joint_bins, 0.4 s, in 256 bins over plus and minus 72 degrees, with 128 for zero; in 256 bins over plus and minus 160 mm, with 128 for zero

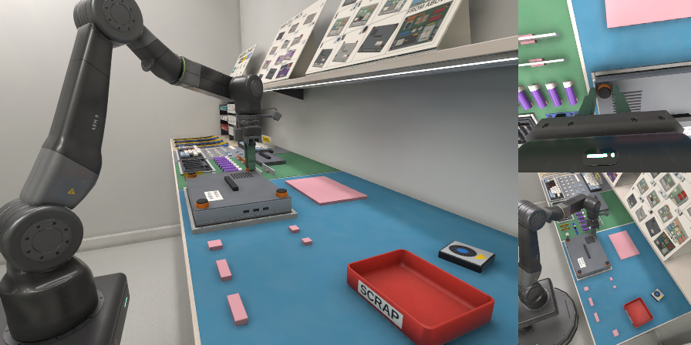R joints -34 33 71 0 76 -145, 533 243 66, 0 0 -100, -1 -100 0, 31. Torso joints 257. Base. Camera 321 -582 256, 27 93 -24, 96 -29 -3

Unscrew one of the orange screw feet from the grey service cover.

128 128 128 128 128 219 71 128 128 128 128
